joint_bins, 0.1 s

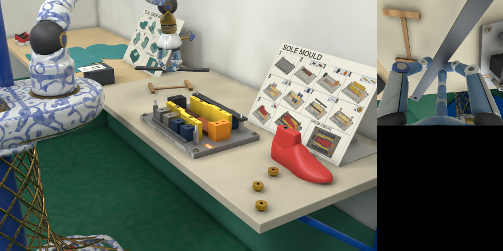R joints -45 46 -48 100 49 51 109, 549 102 949, 8 7 -99, -70 -71 -11, 19, tips 0 -26 146, 9 10 142, -8 10 142. Torso joints 590. Base. Camera -334 -1479 1487, 48 78 -40, 85 -52 -1

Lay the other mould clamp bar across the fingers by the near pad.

131 122 124 141 129 123 127 8 128 128 128 128 128 128 128 128 128 128 128 128 128
